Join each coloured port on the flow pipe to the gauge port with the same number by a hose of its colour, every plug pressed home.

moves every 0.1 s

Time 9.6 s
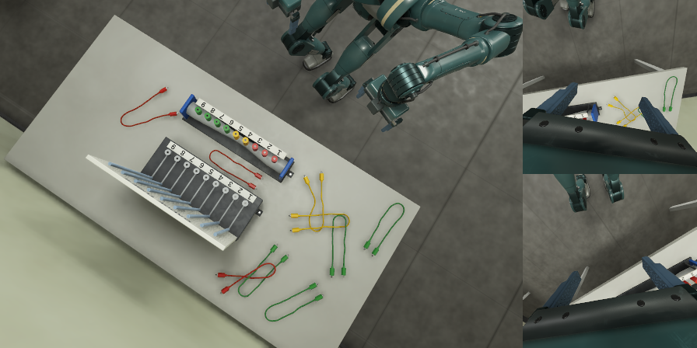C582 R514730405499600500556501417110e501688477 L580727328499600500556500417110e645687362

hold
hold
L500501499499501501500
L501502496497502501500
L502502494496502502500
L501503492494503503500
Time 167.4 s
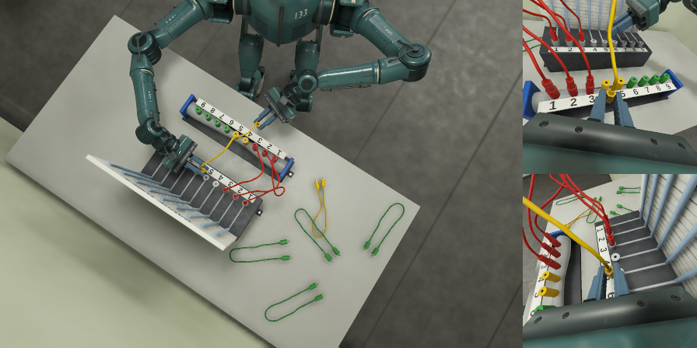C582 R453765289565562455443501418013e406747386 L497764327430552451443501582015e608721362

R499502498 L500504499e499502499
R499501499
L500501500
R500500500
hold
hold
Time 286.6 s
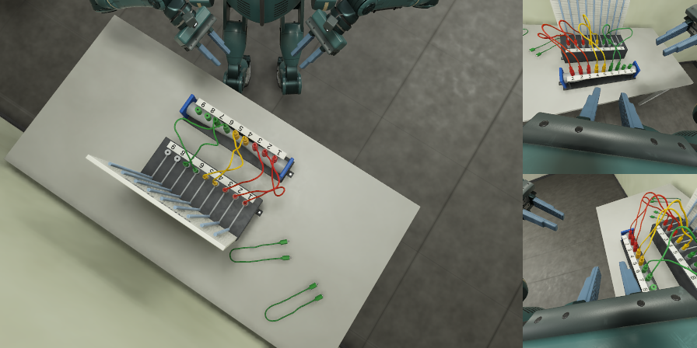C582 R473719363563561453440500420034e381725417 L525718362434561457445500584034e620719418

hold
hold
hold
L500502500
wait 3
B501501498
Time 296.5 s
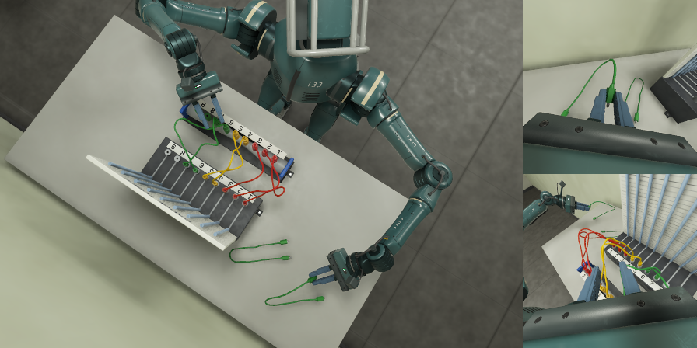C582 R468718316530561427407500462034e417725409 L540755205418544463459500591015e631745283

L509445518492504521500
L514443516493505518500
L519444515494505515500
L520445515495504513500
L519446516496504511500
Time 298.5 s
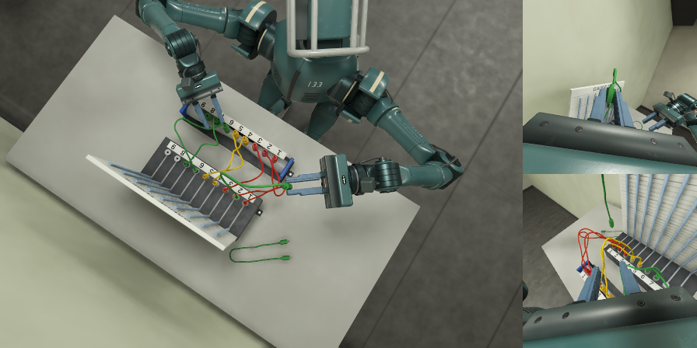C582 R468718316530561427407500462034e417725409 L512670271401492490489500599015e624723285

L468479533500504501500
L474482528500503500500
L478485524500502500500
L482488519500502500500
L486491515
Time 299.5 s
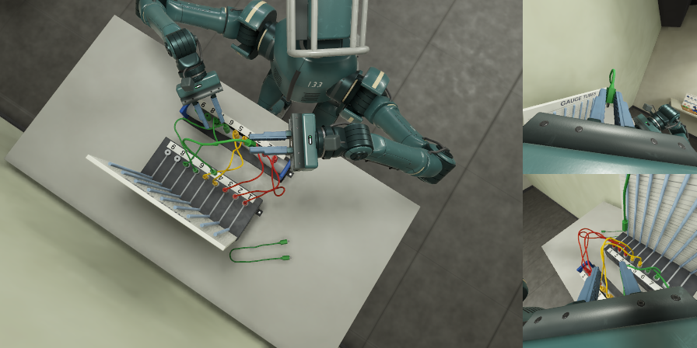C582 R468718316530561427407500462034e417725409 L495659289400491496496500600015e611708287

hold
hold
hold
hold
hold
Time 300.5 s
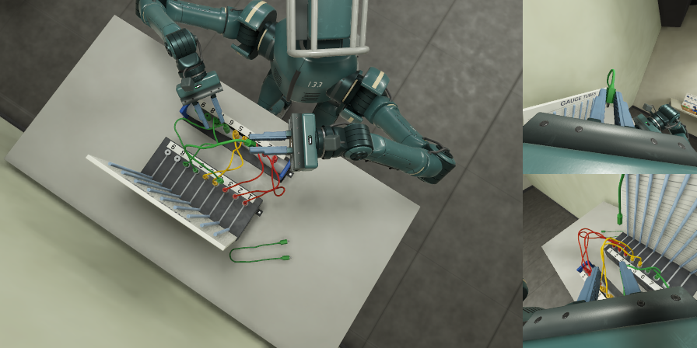C582 R468718316530561427407500462034e417725409 L495659289400491496496500600015e611708287

hold
hold
hold
hold
hold
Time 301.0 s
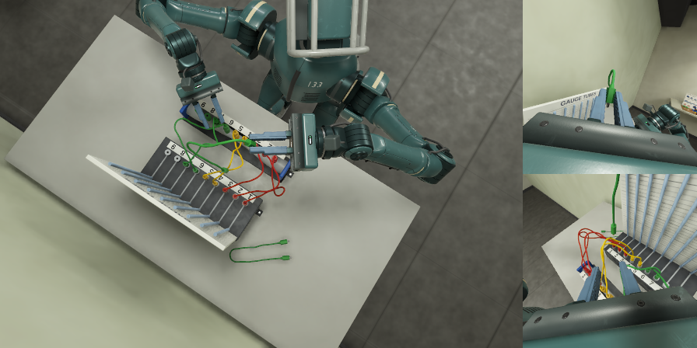C582 R468718316530561427407500462034e417725409 L495659289400491496496500600015e611708287

B499499501
B498497502
B496493505
B493489509
B490486512
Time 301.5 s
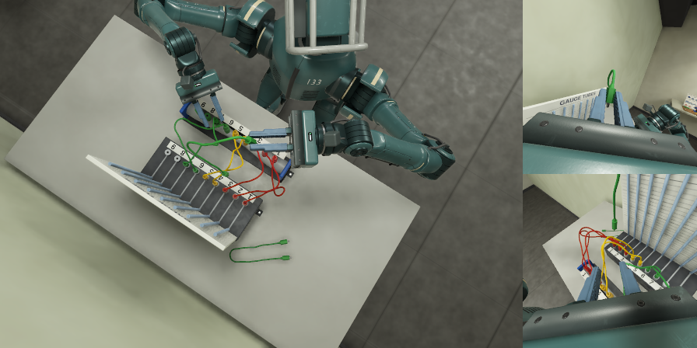C582 R467719317531561427408500461034e415725410 L495659291401491494494500600015e611708290

B487482515
B486478517
B484475519
B482472522
B480469525
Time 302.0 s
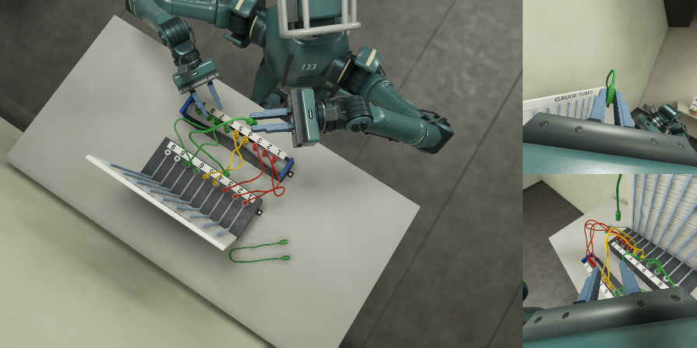C582 R466719326536561430411500455034e408725415 L496659301401491488487500599015e611708309

B479467526
B478466527
B476464529
B475462531
B475461531
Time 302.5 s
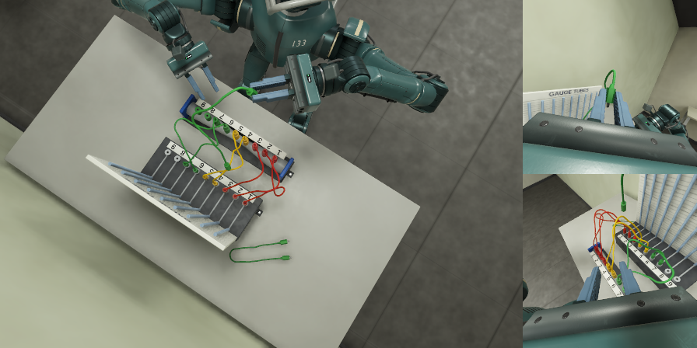C582 R463718338543561434416500445034e396725421 L495659317403491477477500597015e609708337

B476461531
B476461531
B475462530
B475463530
B477464529
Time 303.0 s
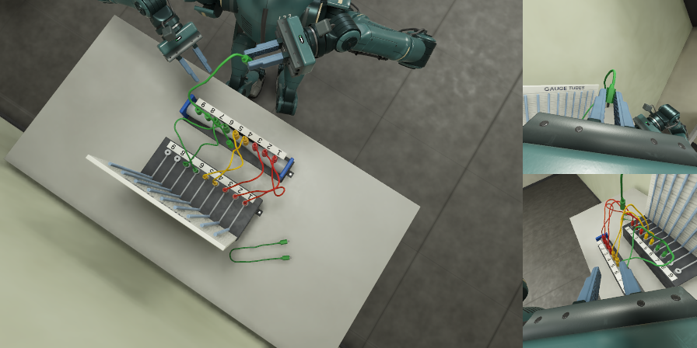C582 R458718352551561439423500436034e382725425 L492659335406491466466500594015e603708368

B478465528
B479467526
B480470524
B482472522
L500500500 B484476519
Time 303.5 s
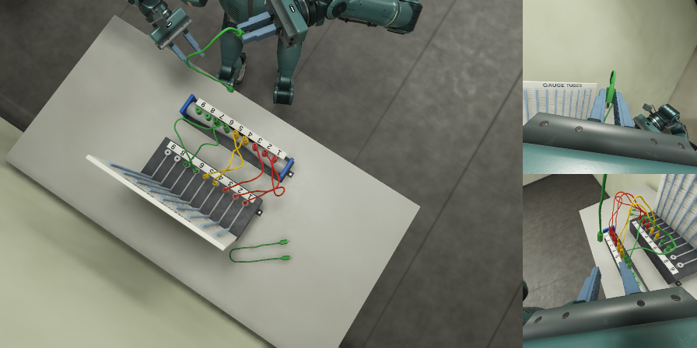C582 R453718362556561445430500429034e370725428 L489659349410491457457500590015e596708392

B486479517
B488483514
B491486511
B493489509
B496493506
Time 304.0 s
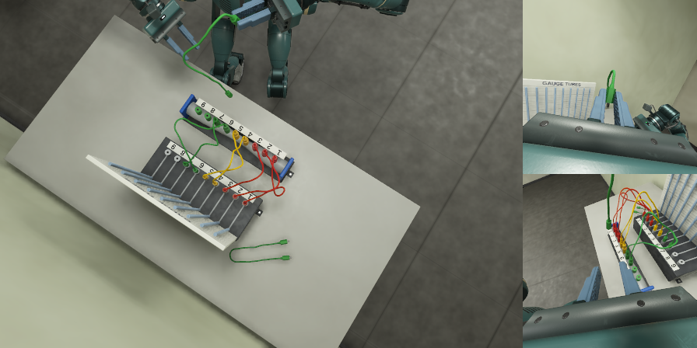C582 R450718367559561448434500425034e363725429 L486659356413491452452500588015e591708404

hold
hold
hold
hold
hold
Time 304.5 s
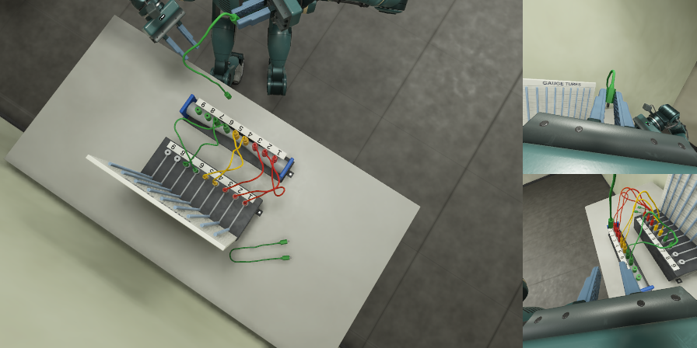C582 R450718368559561448434500425034e363725429 L486659356413491452452500588015e591708405

hold
hold
hold
hold
hold
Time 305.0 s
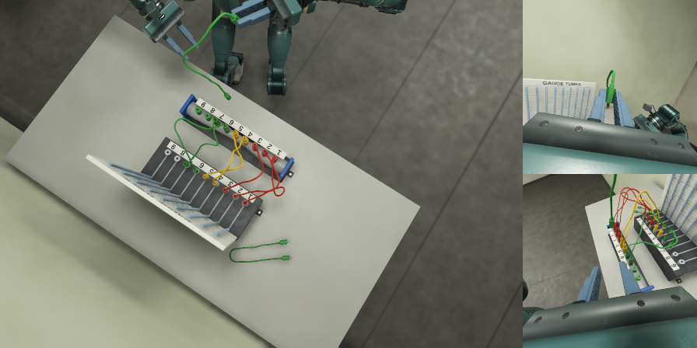C582 R450718368559561448434500425034e363725429 L486659356413491452452500588015e591708405

hold
hold
R504500495500501499500
R510500488501503497514
R518501478502505494500
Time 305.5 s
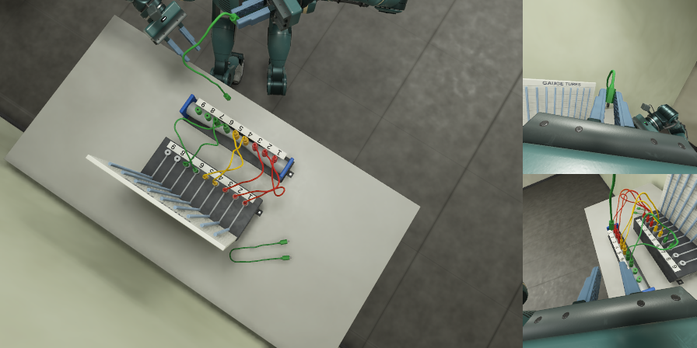C582 R452718365559561447432502426034e364724427 L486659356413491452452500588015e591708405

R524501470503507492500
R529501465503508491500
R531502463502508491500
R529506467502507493500
R524508474501505496500
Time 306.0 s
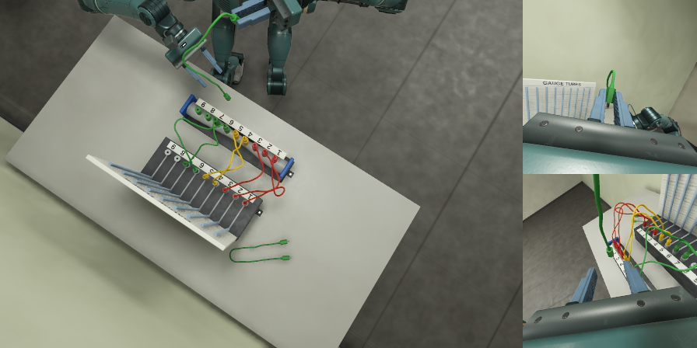C582 R467720347560555442424516437048e375721414 L486659356413491452452500588015e591708405

R517508482500502498500
R509506490500501499500
R503503496
R501501499
hold
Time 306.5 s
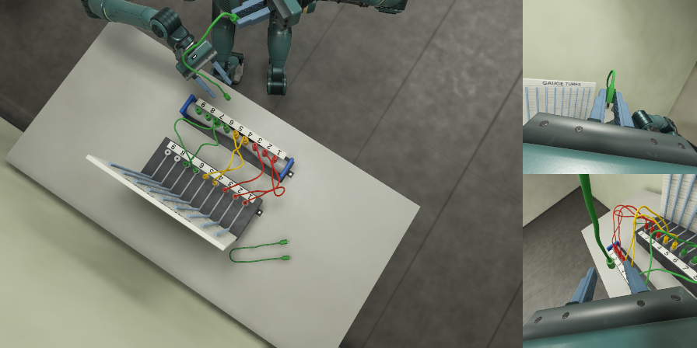C582 R472722342560553440423518439048e379720410 L486659356413491452452500588015e591708405

R500500500500500500486
hold
hold
hold
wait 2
R502501497
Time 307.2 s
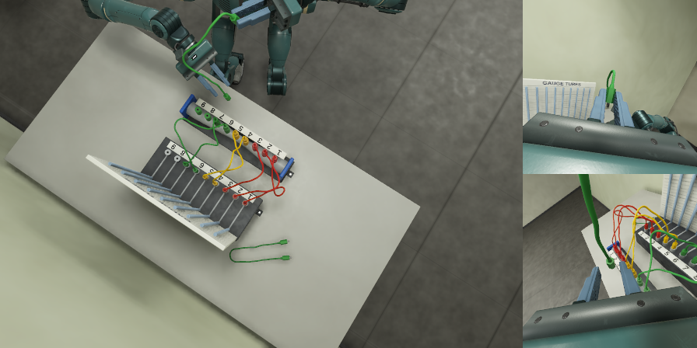C582 R472723342560553440423518439034e379720410 L486659356413491452452500588015e591708405

R504503494499500500500
R507506491
R509507490499500500500e506499495
R508506492
R505504495
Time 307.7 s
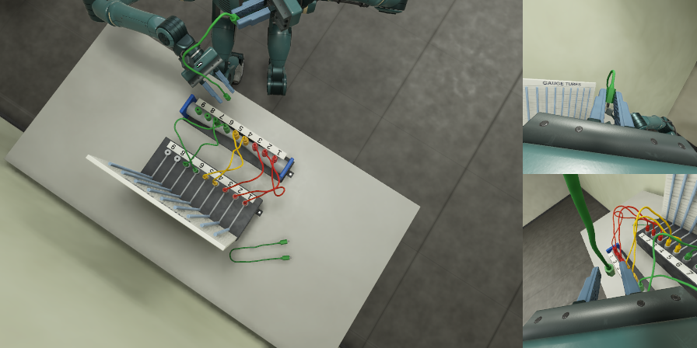C582 R475725337560553440423517438034e381720407 L486659356413491452452500588015e591708405

hold
hold
R500501500500500500466
hold
hold
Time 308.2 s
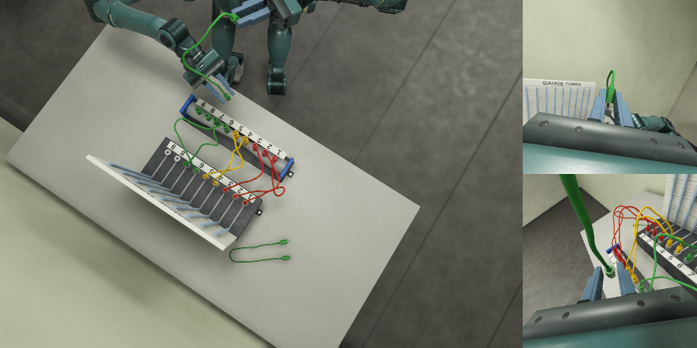C582 R476726337560553440423517438020e382720407 L486659356413491452452500588015e591708405

hold
hold
hold
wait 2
R497499501 L503501500500501500500
R493497501500499501500 L507503499500503501500
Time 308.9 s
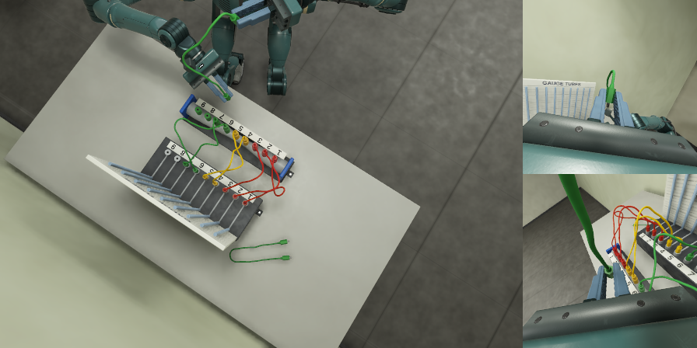C582 R475726337560553440423517438013e382721407 L487659356412491452452500588015e591708405

R488494503499499502500 L512507499499506502500
R484491505499499503500 L516513499499508502500
R479485508499498504500 L520520499499510502500
R475479509499498504500 L522527499499512502500
R475473511500498504500 L520535499500512502500
